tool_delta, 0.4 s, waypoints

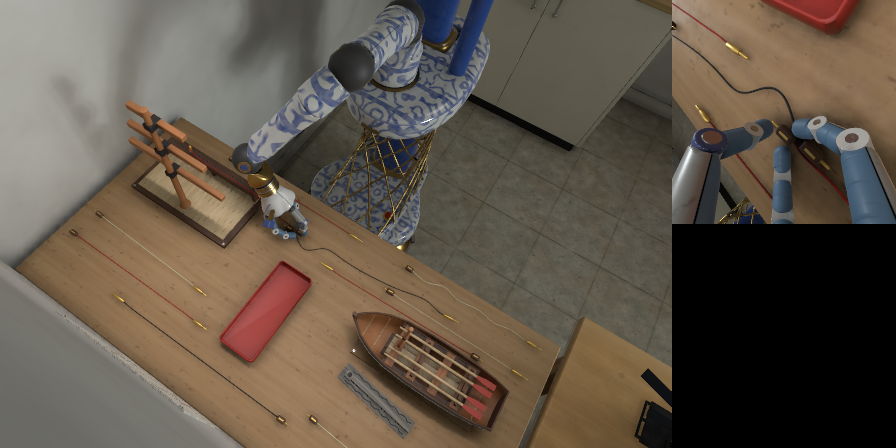R -39 1135 581, 47 82 -32, -68 57 45, 23, tips 0 -21 147, 17 8 146, -17 8 146. Base. Camera 1152, 5 88 47, 100 -6 0

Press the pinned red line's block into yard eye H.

R500503505500500500489t500508500i495499501m505499501 B500500500
